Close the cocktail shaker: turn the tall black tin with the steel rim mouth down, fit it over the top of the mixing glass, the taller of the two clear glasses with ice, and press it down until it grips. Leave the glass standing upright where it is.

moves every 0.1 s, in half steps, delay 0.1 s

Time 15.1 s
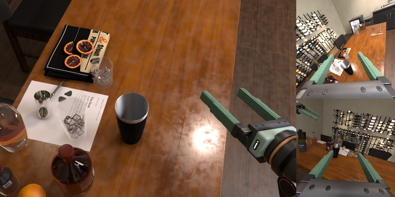C556 R609650403401507493493490599080e699708392 L543623338458529586589531532080e549667257

hold
L488508508495502498500
L470522520488506495500
L449538532480512492500
L433552540474516488500
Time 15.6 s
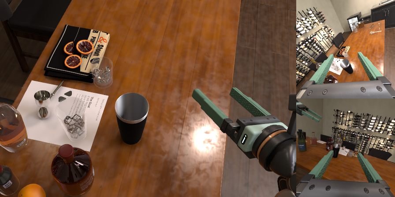C556 R609650403401507493493490599080e699708392 L539626341462536585591531527080e549666257

L426564544473518487500
L426574544475518486500
L433580540478518487500
L439586535479516486500
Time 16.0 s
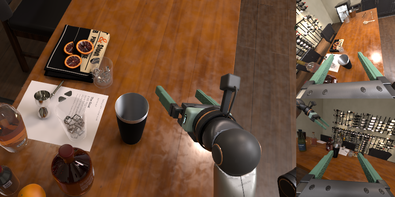C556 R609650403401507493493490599080e699708392 L523639351479555581597524509080e547661256

L447594529484514486500
L454600521491510487500
L462604513501506488500e511514490
L469606505505504488500
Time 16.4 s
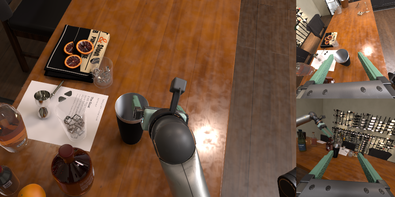C556 R609650403401507493493490599080e699708392 L513660357493564577599514497080e546657257

L475606495511500490500
L476606488518496491500
L478602482523492493500
L479600477528490493500
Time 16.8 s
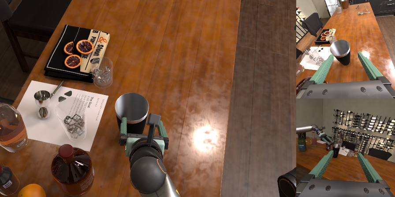C556 R609650403401507493493490599080e699708392 L507682356498556583600506498080e552667254

L480594474529488495500
L480582474527488495500
L482564478522490495500
L487546484517492498500
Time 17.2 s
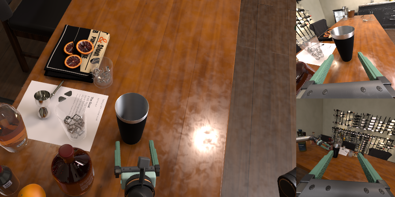C556 R609650403401508493493490599080e699708392 L502701351493537593600501507080e564685254

L493528490509496500500
hold
hold
L501502502
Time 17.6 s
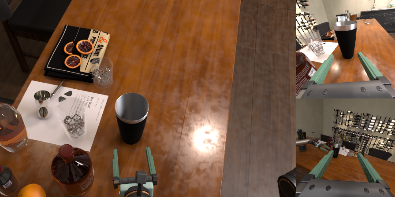C556 R609650403401507493493490599080e699708392 L501705349490531595600500510080e569691256

L501512511
L502524521
L502538535
L502546544
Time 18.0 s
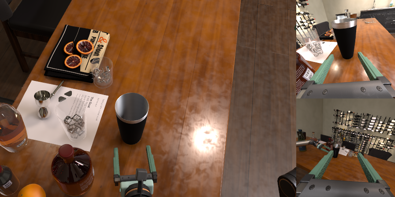C556 R609650403401507493493490599080e699708392 L501709352490531594600500510080e568692258

L501548551
L501544555
L499536556
L497530557
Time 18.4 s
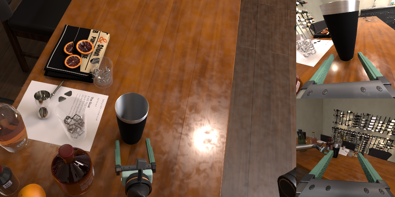C556 R609650403401508493493490599080e699708392 L501719364491531595600500510080e567696266

L497522553
L497516548
L496510540
L497506533
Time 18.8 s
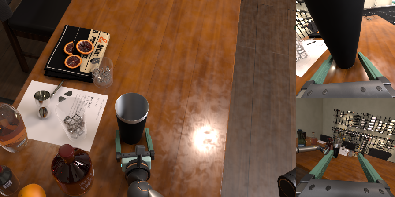C556 R609650403401507493493490599080e699708392 L500723375490531595599500510080e564699275

L497502526
L498500519
L498500510
L499500503
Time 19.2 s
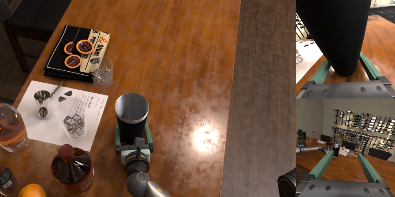C556 R609650403401507493493490599080e699708392 L500723380490531594599500510080e562699279

hold
L500500500500500500460
L500500500500500500460
L500500500500500500460
L500500500500500500490
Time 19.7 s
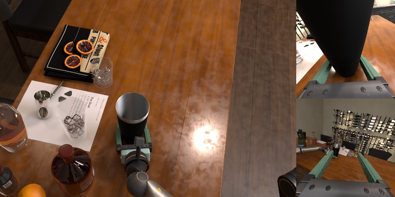C556 R609650403401507493493490599080e699708392 L499723380490531594599500510072e562699280

L500500500500500500490
L500500500500500500490
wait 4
L500480500
L500454500
L498420501
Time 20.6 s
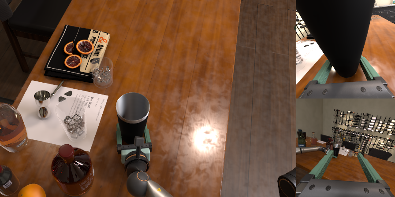C556 R609650403401508493493490599080e699708392 L500722380490531594599500510071e562699279

L499402503502500499500
L498404501
L498422501
L498452501
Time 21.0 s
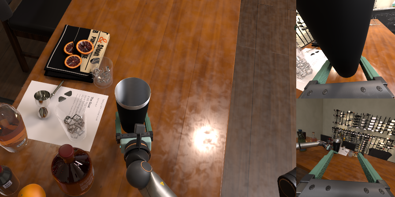C556 R609650403401507493493490599080e699708392 L500704380490532594599500510071e557692273

hold
L500498500
hold
L500498500
L498492501501498493500
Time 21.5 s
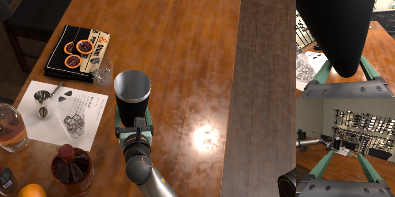C556 R609650403401507493493490599080e699708392 L500698380490531594599500510071e555689272

L498480501503494483500
L496464500504492473500
L494450501505490466500e487484500
L492442502507490465500e483480502
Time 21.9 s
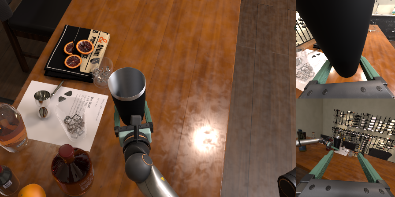C556 R609650403401507493493490599080e699708392 L499694380491531595598488514071e553687272

L491440504507488465500e480476501
L488440504509488464500
L487444505509490464500
L484446504509490464500
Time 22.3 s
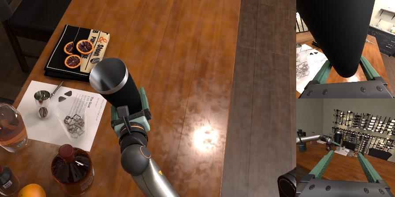C556 R609650403401507493493490599080e699708392 L497682381491529595590461520071e549683272

L485448505510488466500
L484448504512488465500
L482452505512490465500
L479456504512490467500
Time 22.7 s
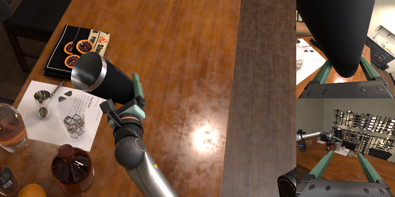C556 R609650403401507493493490599080e699708392 L494671382491524597574437523071e546678274

L480458505512488467500
L480460505512488467500
L478462505515488468500
L478464505515488468500
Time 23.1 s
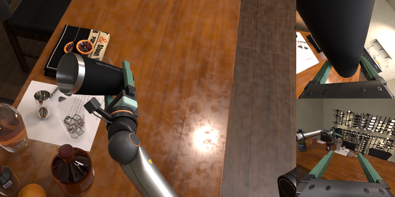C556 R609650403401507493493490599080e699708392 L490662383489518598553418521071e543675276

L478466505515490468500
L476468505515490468500
L475472504517488467500
L476474505518488469500
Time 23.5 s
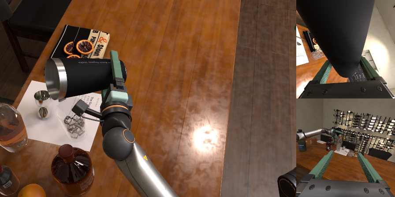C556 R609650403401507493493490599080e699708392 L484655384485510598529405514071e542674278

L476474505518488469500
L475478504519488470500
L475480504519490470500
L475482504519490470500
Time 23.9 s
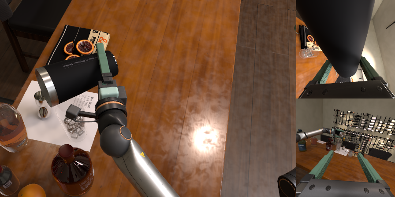C556 R609650403401507493493490599080e699708392 L479649385478501597504400502071e541674280

L475482504519488470500
L475484504521488471500
L475486504521488471500e501510515
L477488503521490471500
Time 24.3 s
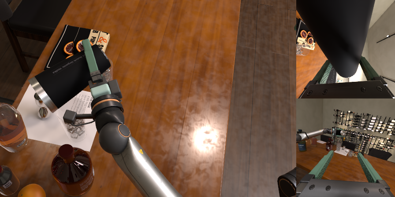C556 R609650403401507493493490599080e699708392 L474646386470493595482403487071e541675283

L477488503522490473500
L477492503522488473500
L479494502524488472500
L480494501525488474500
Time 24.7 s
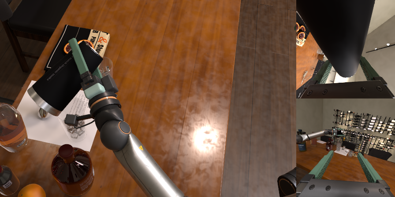C556 R609650403401508493493490599080e699708393 L468644386460485590463412469071e541676286

L480496501525490474500
L480498501525490474500
L480498501523490475500
L482498500526488476500
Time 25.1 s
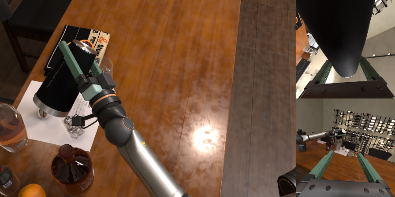C556 R609650403401508493493490599080e699708393 L464643387449478583449429451071e541677287

L483500497526488476500
L485504496527490478500
L487506496527490478500
L487510497528488475500e499500512
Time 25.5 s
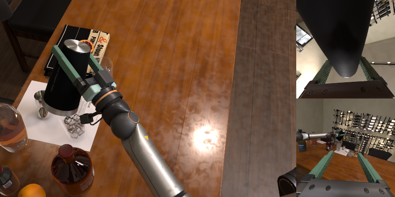C556 R609650403401507493493490599080e699708393 L460643387439473574442451434071e539672286

L490506498527488478500e500502513
L494504496522490482500e503510514
L496504497518494487500
L497502499510496493500
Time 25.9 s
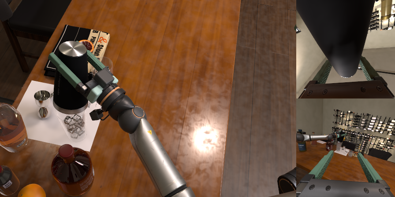C556 R609650403401507493493490599080e699708392 L458645386428471563442475422071e539673289

L500500500
hold
hold
L495506498
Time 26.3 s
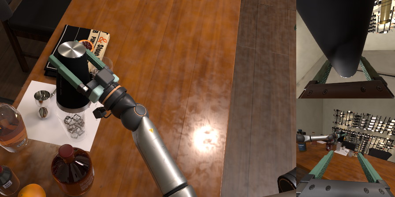C556 R609650403401508493493490599080e699708392 L457645386426470561442481420071e540674290

L489514496
L487520496502502499500
L489520496
L493520495
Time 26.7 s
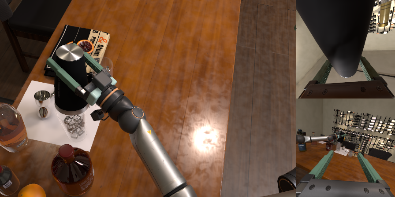C556 R609650403401508493493490599080e699708392 L456648385427470561442481421071e541676291

L496520493
L498518492e505508497
L498516492e503506496
L497514490504498498500e504508498
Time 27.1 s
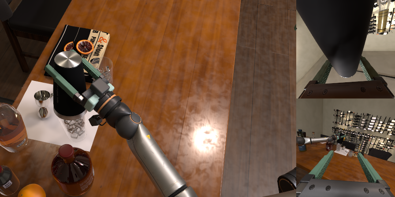C556 R609650403401508493493490599080e699708392 L454652384427470561442482421071e542679291

L495514489507500496500
L493512486512500496500
L494512483513500495500
L496508488510500497500
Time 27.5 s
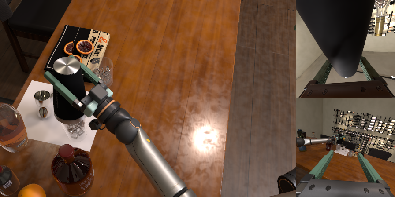C556 R609650403401508493493490599080e699708393 L453655382426469559442487420071e544682291

hold
hold
hold
L496506491507500496500
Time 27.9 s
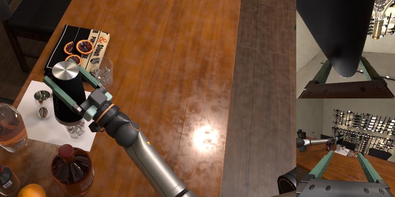C556 R609650403401507493493490599080e699708393 L453657380425467558441491419071e544683291

L493514481513500494500
L493522481511500495500
L495526487508500498500
L499528494504500498500
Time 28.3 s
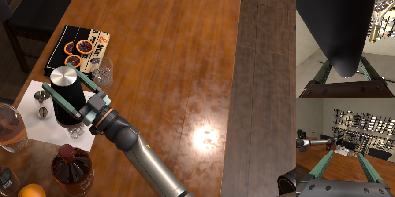C556 R609650403401507493493490599080e699708393 L451660377424466556441498419071e545683290

L499528498
L501532502499500498500
L499538503
L500540504
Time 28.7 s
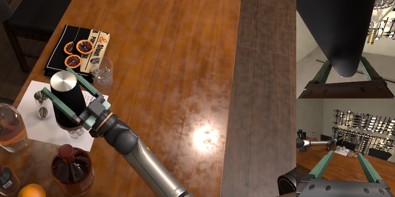C556 R610649403400507493493490599080e699708392 L451662376424464554442501419071e545683291

hold
hold
hold
L500528504
L500518504
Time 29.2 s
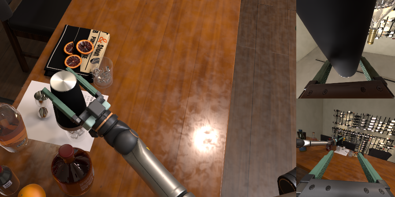C556 R610650403400507493493490599080e699708392 L451662376424463554442501419071e545683291

L501508502
L501496502
L501488502
L500482500
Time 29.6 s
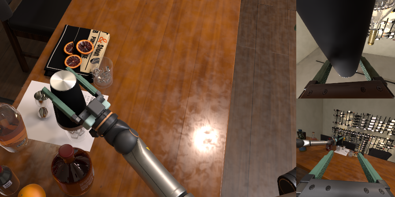C556 R609650403401508493493490599080e699708393 L451662377424465555441501419071e545684291

hold
hold
hold
L500500500
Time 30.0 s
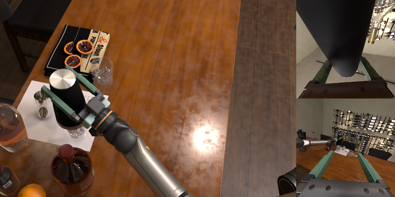C556 R609650403401508493493490599080e699708393 L451660377424465555441501419071e545684290

L502504499
L502506499
L500506500500500500514
hold
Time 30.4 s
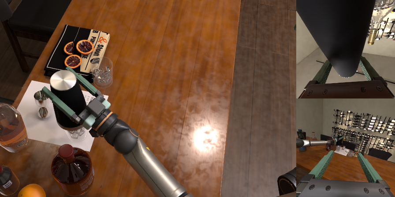C556 R609650403401508493493490599080e699708393 L451662376424465555441501419071e545684290

L501500502
hold
L502504499
L506490495
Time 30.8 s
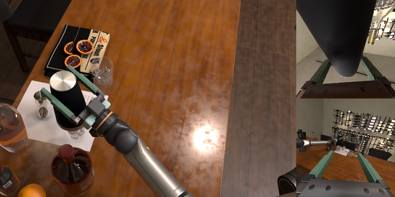C556 R609650403401507493493490599080e699708392 L451662377424465555441501419080e545684291

L514478488
L528466479
L540454469500498500500
L552450461
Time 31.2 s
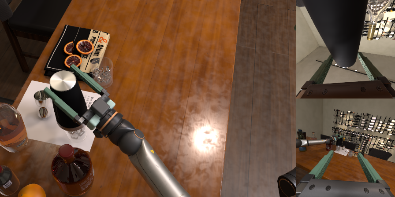C556 R609650403401507493492490599080e699708393 L456656373424465555441501419080e546684286

L558452455
L557462458e502456423
L549470464
L539476471
